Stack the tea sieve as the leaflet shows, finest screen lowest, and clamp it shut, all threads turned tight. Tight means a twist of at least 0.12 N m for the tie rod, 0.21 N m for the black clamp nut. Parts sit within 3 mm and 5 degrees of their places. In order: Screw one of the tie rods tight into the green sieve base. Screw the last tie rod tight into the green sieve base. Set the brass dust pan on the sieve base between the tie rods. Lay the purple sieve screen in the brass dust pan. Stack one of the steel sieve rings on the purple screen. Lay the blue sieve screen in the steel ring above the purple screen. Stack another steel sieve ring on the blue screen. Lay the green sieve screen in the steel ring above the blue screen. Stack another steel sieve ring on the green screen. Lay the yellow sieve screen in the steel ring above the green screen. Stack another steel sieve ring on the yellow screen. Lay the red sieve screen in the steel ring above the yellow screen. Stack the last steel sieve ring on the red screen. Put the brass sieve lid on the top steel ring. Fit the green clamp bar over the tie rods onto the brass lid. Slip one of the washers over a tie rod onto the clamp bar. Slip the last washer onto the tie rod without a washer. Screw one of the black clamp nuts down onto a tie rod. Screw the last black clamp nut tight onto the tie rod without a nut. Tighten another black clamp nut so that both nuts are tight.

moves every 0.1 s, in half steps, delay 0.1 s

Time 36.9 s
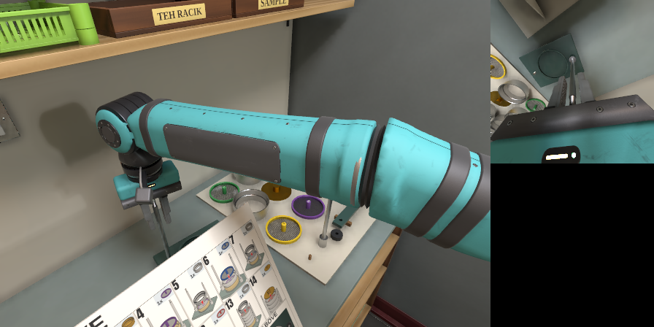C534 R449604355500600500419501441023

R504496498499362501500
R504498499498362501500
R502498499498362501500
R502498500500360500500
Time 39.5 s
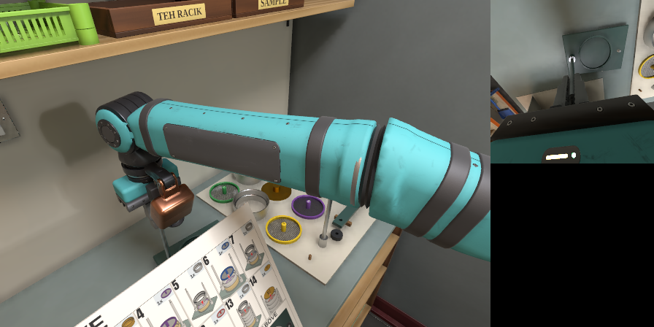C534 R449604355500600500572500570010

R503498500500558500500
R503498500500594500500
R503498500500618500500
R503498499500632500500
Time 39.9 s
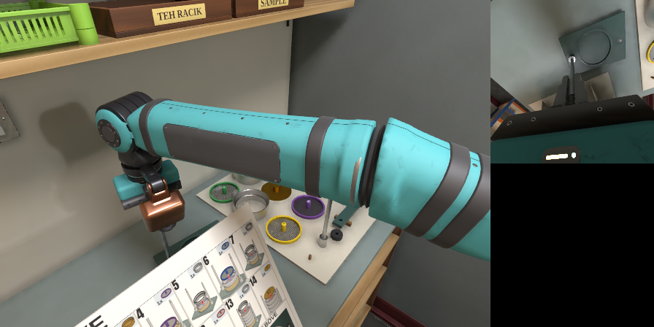C534 R449604355500600500588500547010

R504498501500638500500
R504498500500638500500
R504498500500638500500
R504498501500638500500
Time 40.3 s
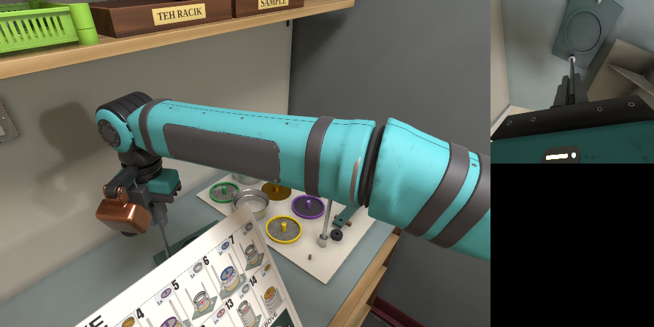C534 R449604355500600500595500469010

R504498500500640500500
R503498500500640500500
R504498501500640500500
R504498500500638500500
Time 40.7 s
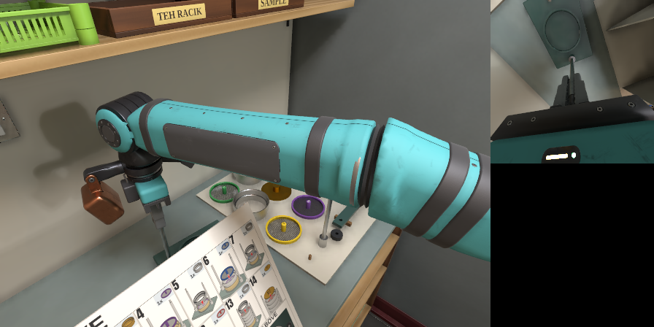C534 R449604355500600500542500409010

R504498499500638500500
R504498500500638500500
R504498499500640500500
R504498500500640500500
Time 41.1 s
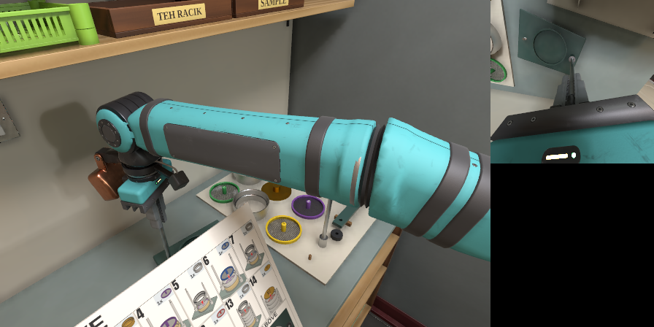C534 R449604355500600500462500408010

R504498499500640500500
R504498498500638500500
R503498499500638500500
R504498499500638500500
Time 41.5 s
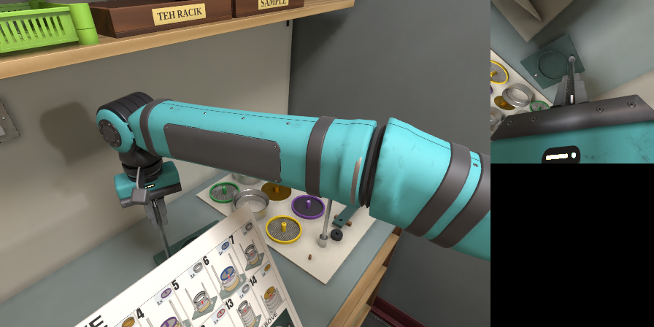C534 R449604355500600500406500466010

R504498499500640500500
R504498500500640500500
R504498499500640500500
R504498498500638500500
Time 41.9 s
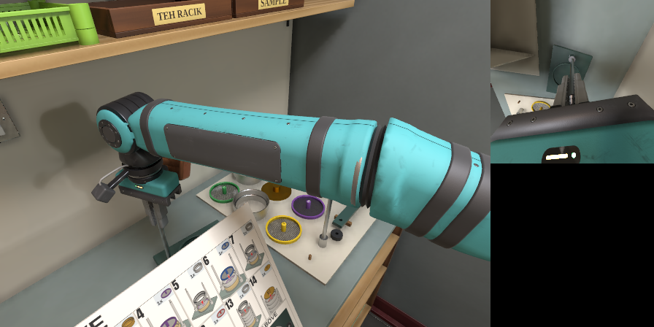C534 R449604355500600500411500546010

R503498500500638500500
R503498500500638500500
R503498499500624500500
R502498499500606500500
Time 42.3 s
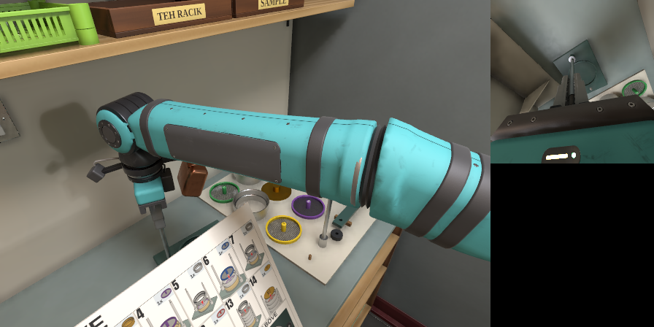C534 R449604355500600500474500597010

R502498500498570500500
hold
hold
R504498499500502500500
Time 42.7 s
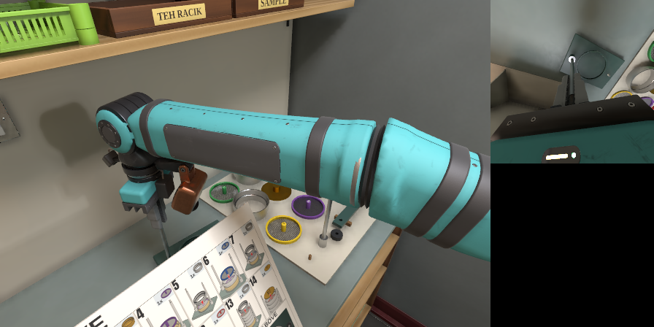C534 R449604355500600500523500597010

hold
hold
R502498500500474500513
R502498500500444500500
R502498500500410500500
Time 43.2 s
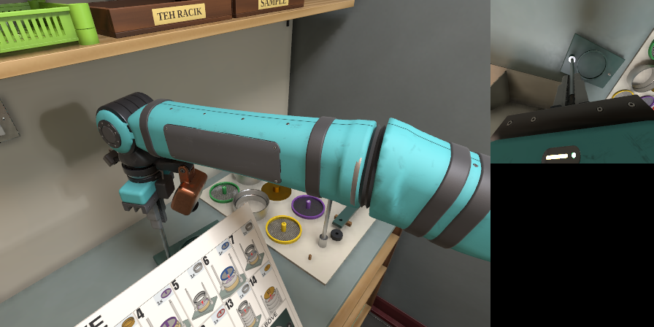C534 R449604355500600500521500598011

R504498500500386500500
R504496498500372500500
R504496499500366500500
R503496499500366500500
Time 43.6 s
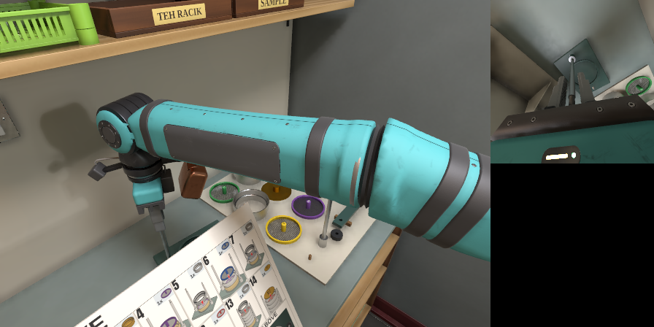C534 R449605355500600500461500592023

R503498499500366500500
R503498500500366500500
R502496499501366502500
R502496499501366502500
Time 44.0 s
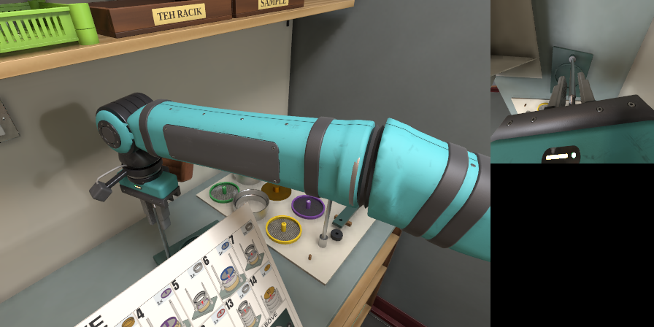C534 R449605355501600500407501536023

R504496499500366502500
R504498500500364500500
R502498499500364500500
R503496499500366500500
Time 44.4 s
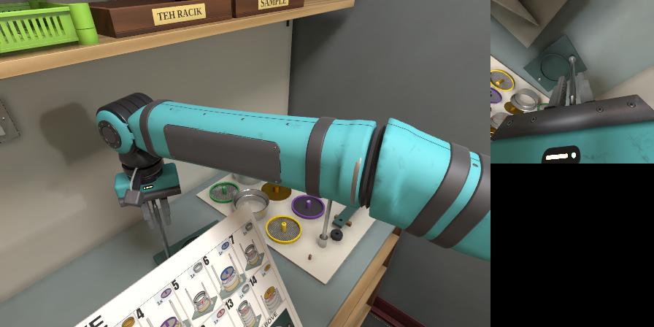C534 R449605355500600500409500458023

R503496500499370502500
R503496500499384501500
R503496501498406501500
R502498499500442500500
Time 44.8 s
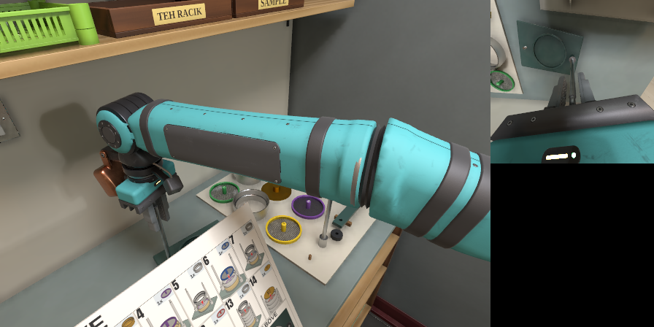C534 R449605355500600500464500407023

R502496500500472500500
hold
hold
R504498500
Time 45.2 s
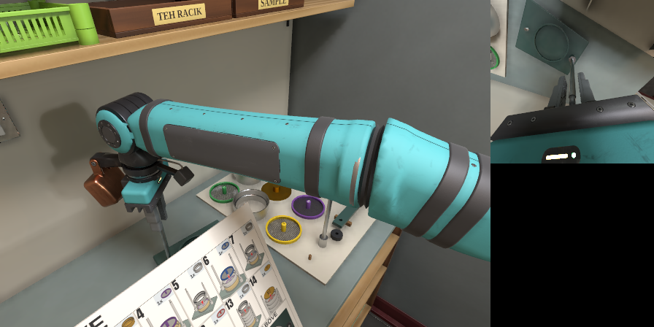C534 R449605355500600500490500401023

hold
R504506500
R504514498
R502518498
R502516498
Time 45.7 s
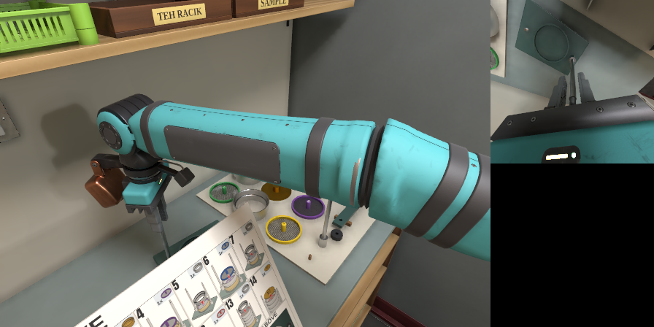C534 R449606355500600500489500401023

R502518500500500502477
hold
hold
hold
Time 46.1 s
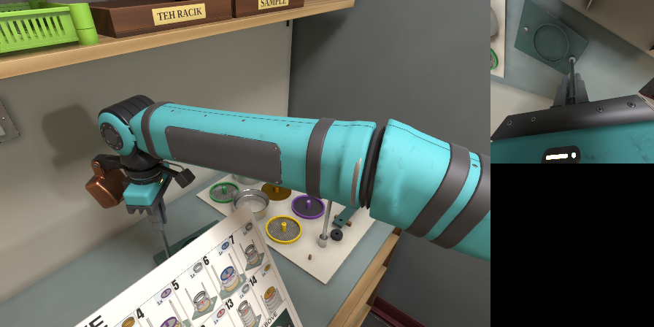C534 R449606355500600500489500401010

R502518500502512500500
R502518500502532500500
R502518500500560500500
R502518500500586500500
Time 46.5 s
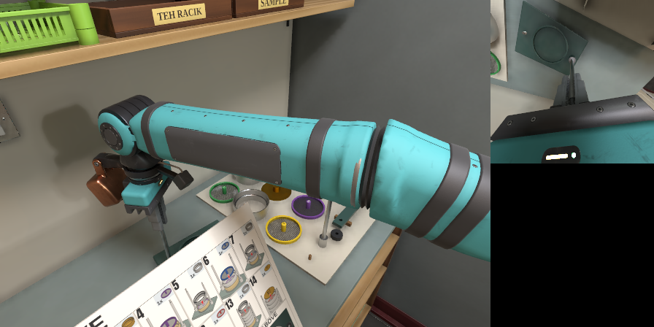C534 R449606355500600500479500402010

R502518499500604500500
R502518499500612500500
R503518501500614500500
R503518500500614500500
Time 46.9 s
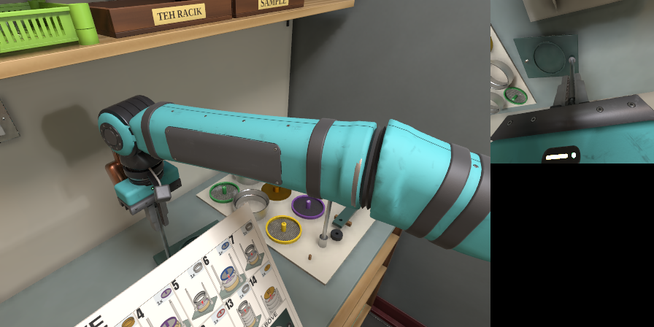C534 R449606355500600500428500431010

R503518500500614500500
R503518499500614500500
R504518501500614500500
R504518501500614500500
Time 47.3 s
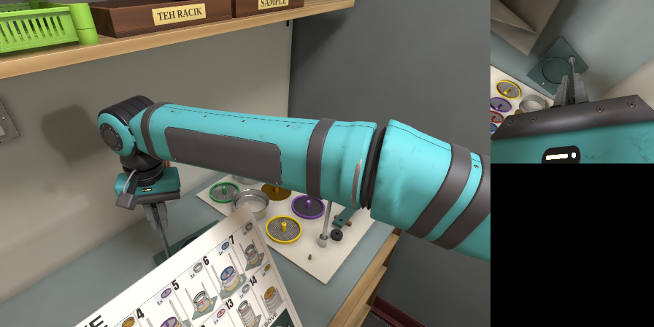C534 R449606355499600500400499491010

R504518500500614500500
R504518499500614500500
R504518501500614500500
R504518500500614500500
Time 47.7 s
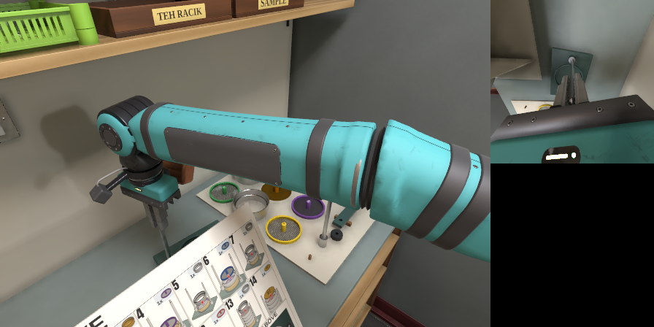C534 R449606355500600500416499554010

R504518499500614500500
R506518500499614501500
R504518501499606502500
R504518500500592500500
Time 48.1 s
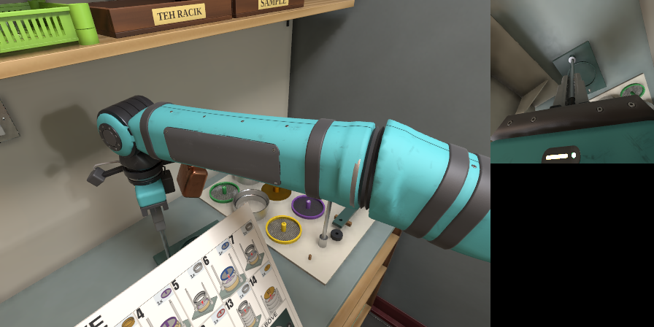C534 R449606355500600500467500595010

R504518501500566500500
R502518500500538500500
R502518500
hold
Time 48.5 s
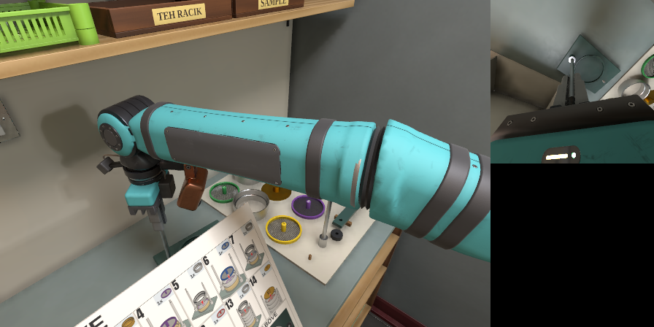C534 R449606355500600500503500600010

hold
R502510500500502500524
R502500500
R502486500
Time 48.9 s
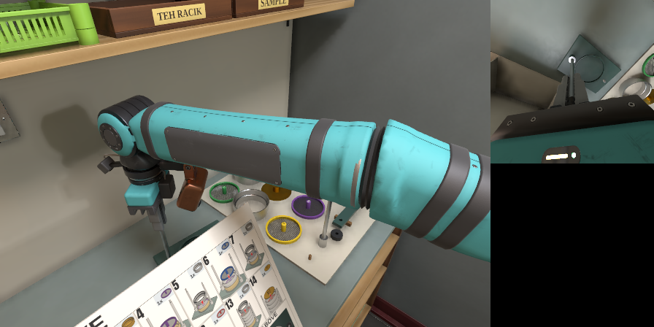C534 R449606355500600500504500600020

R504470500
R512456498
R524454497
R544468496
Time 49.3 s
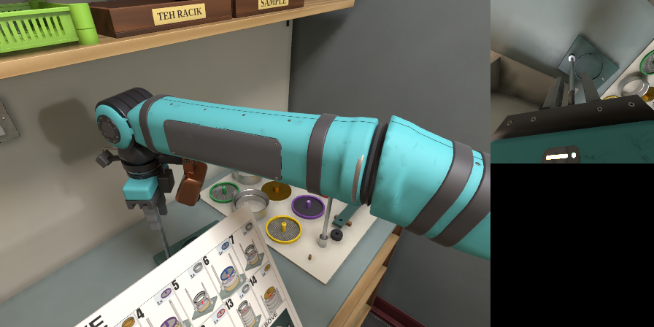C534 R450602355500600500504500600034

R558484497500498500500
R560494497500490500500
R548496498500478500500
R534498499500462500500
